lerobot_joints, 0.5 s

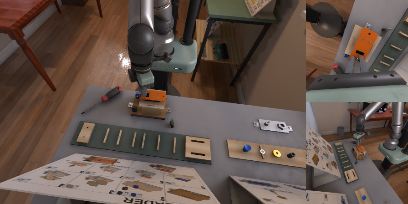R joints 40 16 42 115 -13 53 -111, 467 -30 867, 0 0 -100, 87 49 0, 14. Torso joints 368. Camera 874 52 1359, -59 -6 -80, -14 99 3
{"j1.pos": 40.1, "j2.pos": 16.1, "j3.pos": 41.5, "j4.pos": 115.2, "j5.pos": -13.1, "j6.pos": 53.3, "j7.pos": -110.8, "grip.pos": 13, "t1.pos": 367.8}

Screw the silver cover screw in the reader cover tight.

{"j1.pos": 45.9, "j2.pos": 18.0, "j3.pos": 48.8, "j4.pos": 115.3, "j5.pos": -16.7, "j6.pos": 53.9, "j7.pos": -148.5, "grip.pos": 0, "t1.pos": 367.8}
